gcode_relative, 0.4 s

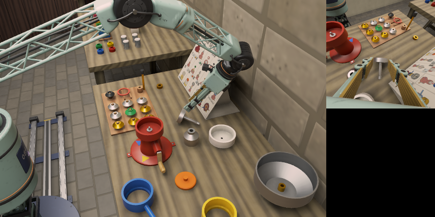R 891 49 123, -46 35 -82, 64 77 -3, 58. Camera 487 -977 974, 20 76 -62, 96 -28 -4

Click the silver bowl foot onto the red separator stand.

G91 G1 X0.9 Y0.3 Z-11.4 A1.3 B-0.1 C1.9 S33.5
